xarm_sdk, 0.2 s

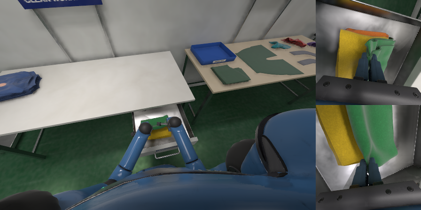R 445 -175 791, 37 0 -93, 93 0 37, 9. L 446 1 791, 38 0 -93, 93 0 38, 9. Base. Head -12 55. Camera 101 -15 1596, 56 -12 -82, -21 -98 0
right.set_servo_cartesian([445.4, -174.6, 790.9, 158.2, 0.0, 90.1])
right.set_gripper_position(81)
left.set_servo_cartesian([445.8, 0.6, 791.2, 157.9, 0.2, 89.8])
left.set_gripper_position(81)
base.move(0.0, 0.0, 0.0)
head.move(-12.1, 55.0)

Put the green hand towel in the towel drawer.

right.set_servo_cartesian([426.9, -174.7, 773.6, 157.4, 0.2, 90.1])
right.set_gripper_position(53)
left.set_servo_cartesian([428.5, 1.2, 773.9, 157.3, -0.2, 89.8])
left.set_gripper_position(43)
